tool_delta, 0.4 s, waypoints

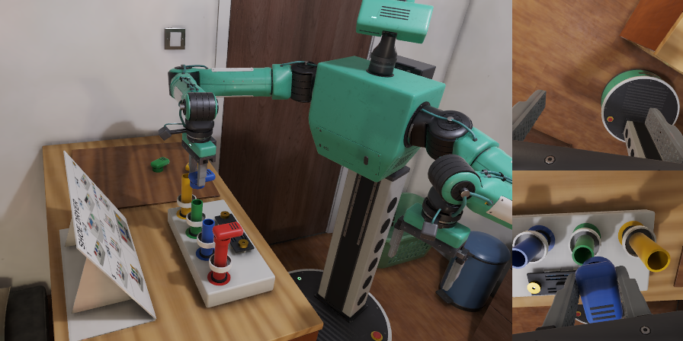R -99 600 994, 0 100 2, -54 -2 84, 40. L 394 554 645, 1 100 0, -70 0 71, 110. Base. Camera 833, 5 49 87, 99 -11 0

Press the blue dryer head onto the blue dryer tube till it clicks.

R516407517501500512490 L500500500500500500500 B500500500
